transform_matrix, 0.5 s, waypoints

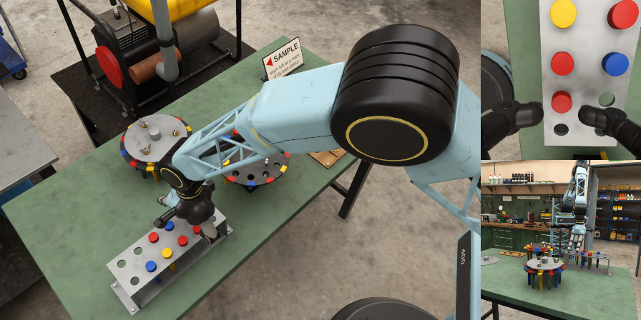R 762 4 140, 0 0 -100, 87 -48 0, 36, tips 0 -31 158, 30 125 157, 0 29 160, -30 123 158. Base. Camera 499 382 1036, 21 -56 -80, -94 -35 0
matrix: 0.484 0.875 -0.003 0.762 0.875 -0.484 0.004 0.004 0.002 -0.005 -1.000 0.140; gripper: 0.036; thumb: 0.000 -0.031 0.158; index: 0.030 0.125 0.157; middle: 0.000 0.029 0.160; ring: -0.030 0.123 0.158
base: 0.000 0.000 0.000

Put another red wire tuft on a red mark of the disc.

matrix: 0.484 0.875 -0.002 0.762 0.875 -0.484 0.004 0.003 0.003 -0.004 -1.000 0.116; gripper: 0.024; thumb: 0.000 -0.024 0.156; index: 0.030 0.121 0.160; middle: 0.000 0.019 0.157; ring: -0.030 0.122 0.160
